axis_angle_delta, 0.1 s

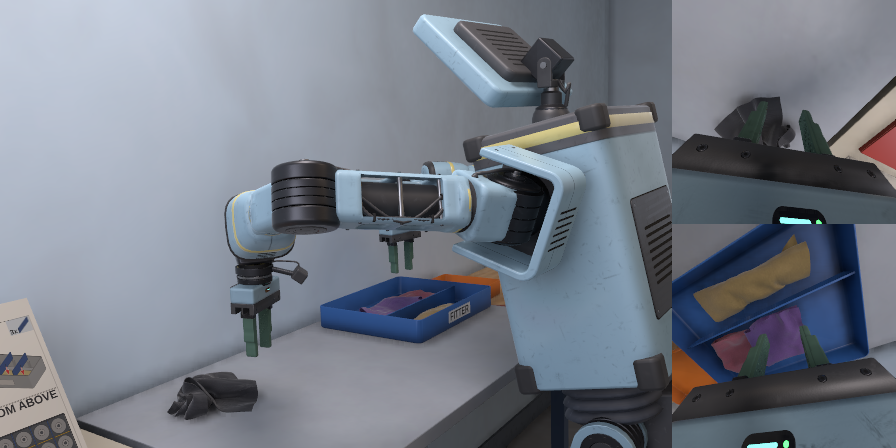R 547 -263 151, -1 0 -100, 19 98 -1, 43. L 455 383 134, 1 0 -100, -29 96 0, 45. Base. Camera -451 1310 534, 60 -79 -14, -80 -60 -5

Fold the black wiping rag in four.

right position: 0.0 0.0 0.0
left position: 0.0 0.0 0.0
base: -0.2 2.4 -0.1
